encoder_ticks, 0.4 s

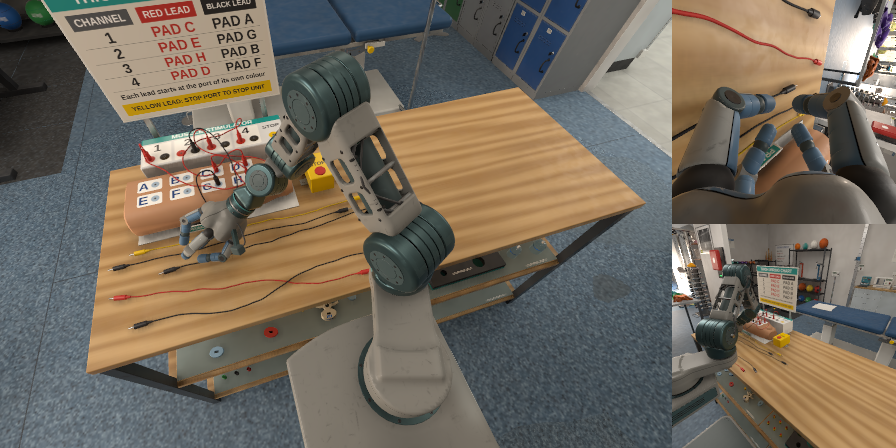R joints 19 -45 38 120 -47 -4 -13, 467 347 874, -5 79 -61, 68 47 56, 35, tips 0 -27 158, 27 0 157, 0 27 158, -27 0 158. Torso joints 566. Base. Head -18 56. Camera 8 140 1527, 53 -17 -83, -31 -95 0
2260,1532,2477,3418,1513,2004,1895,35,0,-27,158,27,0,157,0,27,158,-27,0,158,566,0,0,2048,1842,2683

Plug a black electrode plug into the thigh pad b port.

2176,1532,2512,3372,1545,1956,1952,35,0,-27,157,26,0,158,0,27,158,-27,0,157,566,0,0,2048,1843,2683
